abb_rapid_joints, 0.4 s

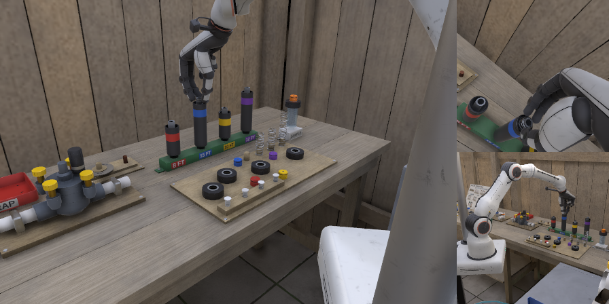R joints -37 35 75 0 40 -34, 648 487 978, 4 -5 -100, 62 79 -1, 21, tips 21 45 176, 34 89 178, 9 85 178, -15 61 79, -32 59 72. Torso joints 488. Base. Camera -270 280 1218, 90 12 -41, 13 -99 1
MoveAbsJ [-36.7,35.3,74.6,0.4,40.1,-33.8], vmax, fine, tool0;
g_MoveTo 20.9;
Set_thumb [21.3,45.2,176.3];
Set_index [33.8,89.3,177.7];
Set_middle [9.4,85.4,177.6];
Set_ring [-14.8,61.4,79.2];
Set_little [-31.7,59.1,71.7];
Set_torso [488.5];
Set_base [0.0,0.0,0.0];

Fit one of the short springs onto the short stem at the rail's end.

MoveAbsJ [-35.4,33.1,75.1,0.6,42.3,-36.0], vmax, fine, tool0;
g_MoveTo 37.0;
Set_thumb [21.2,37.6,176.3];
Set_index [33.8,96.1,178.0];
Set_middle [9.4,95.4,177.6];
Set_ring [-14.3,58.5,86.9];
Set_little [-30.6,56.7,78.4];
Set_base [-0.2,0.1,0.0];
